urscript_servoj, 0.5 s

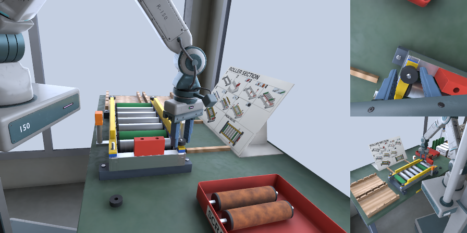R joints 13 43 20 102 -21 38 -121, 579 13 92, 0 1 -100, -65 -76 -1, 39. Torso joints 572. Base. Camera 601 -544 367, -7 94 -34, 99 11 9
servoj([0.2307, 0.7576, 0.3416, 1.7777, -0.3670, 0.6693, -2.1146])
rq_move(164)
set_torso([0.572])
set_base([0.000, 0.000, 0.0000])

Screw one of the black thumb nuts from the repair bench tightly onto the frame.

servoj([0.3836, 0.8093, 0.5542, 1.7776, -0.5930, 0.7240, -2.7915])
rq_move(255)
set_base([0.000, 0.000, -0.0004])
